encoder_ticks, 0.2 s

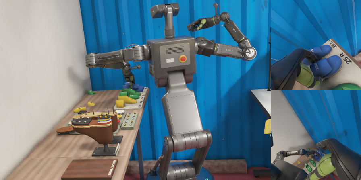R joints 131 118 -57 139 -21 71 -117, 130 -207 485, -11 91 -40, 98 16 8, 96, tips 15 -12 123, 21 106 124, 4 106 125, -13 107 122, -28 104 102. L joints 79 71 -104 130 38 -48 58, 395 216 59, 0 -1 -100, -93 36 0, 42, tips 15 -18 124, 24 -76 126, 6 -74 125, -10 -42 56, -22 -42 51. Torso joints 460. Base. Camera -1835 594 694, 94 -17 -29, -20 -97 -9
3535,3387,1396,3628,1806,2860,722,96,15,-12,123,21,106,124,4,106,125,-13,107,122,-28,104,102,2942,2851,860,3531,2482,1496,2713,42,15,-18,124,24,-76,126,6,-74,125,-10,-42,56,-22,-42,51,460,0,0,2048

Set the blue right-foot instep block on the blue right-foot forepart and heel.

3535,3387,1396,3628,1806,2860,721,96,15,-12,123,21,106,124,4,106,125,-13,107,122,-28,104,102,2931,2851,858,3522,2471,1513,2714,27,16,-33,121,23,-67,123,6,-67,123,-10,-41,57,-22,-42,51,460,0,0,2048
